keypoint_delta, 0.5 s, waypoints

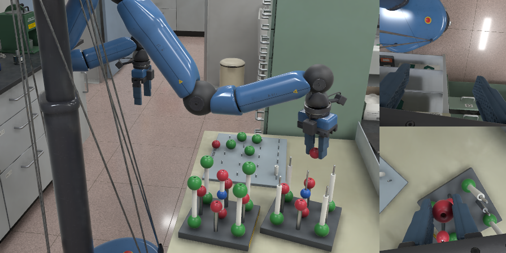R 356 574 1122, 12 99 11, 68 0 -73, 30. L -186 613 1666, 0 100 0, 27 0 96, 94. Base. Camera 761, 0 41 91, 100 0 0

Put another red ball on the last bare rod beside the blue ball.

R517490397505500496497500504 L500500500 B500500500
